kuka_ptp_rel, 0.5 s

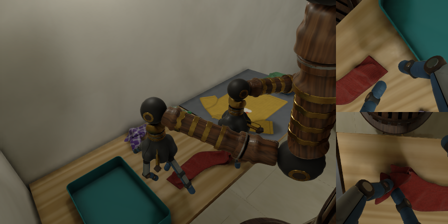R joints 64 26 -124 112 21 -96 17, 372 -7 83, 0 0 -100, 66 75 0, 0, tips 0 -10 180, 116 0 177, -1 10 179, -116 0 177. L joints 68 -16 -43 118 -11 -105 -111, 436 336 126, 1 1 -100, -14 99 0, 38, tips 0 29 179, 146 0 158, 0 -28 179, -146 0 158. Torso joints 597. Base. Camera -43 625 778, 67 -48 -57, -63 -78 -8

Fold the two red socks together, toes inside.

R: PTP_REL {A1 -14.45, A2 -6.25, A3 16.99, A4 -4.18, A5 -2.60, A6 -4.82, A7 -18.97}
R: GRIP(0.0)
L: PTP_REL {A1 -0.02, A2 -0.05, A3 0.02, A4 0.01, A5 -0.04, A6 0.05, A7 -0.01}
